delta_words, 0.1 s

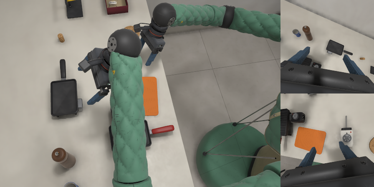R 52 908 574, -33 89 -31, -45 14 88, 76. L -139 700 334, -58 80 -15, -32 -5 95, 110. Camera 1017, 4 92 40, 100 -4 0

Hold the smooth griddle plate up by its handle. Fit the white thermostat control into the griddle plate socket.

R left 27 down 20 away 27 tipaway 6 cw 6 tipright 4 L left 10 down 18 away 15 tipnear 1 ccw 9 tipright 3
